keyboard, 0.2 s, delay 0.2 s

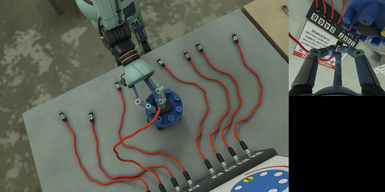R -25 579 171, 45 38 -81, 86 6 51, 13, tips 0 -13 147, 10 11 147, -11 12 148. Base. Camera 784, -10 94 33, 99 11 0

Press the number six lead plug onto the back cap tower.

> d9 f1 s3 k1 q1 l2 x13
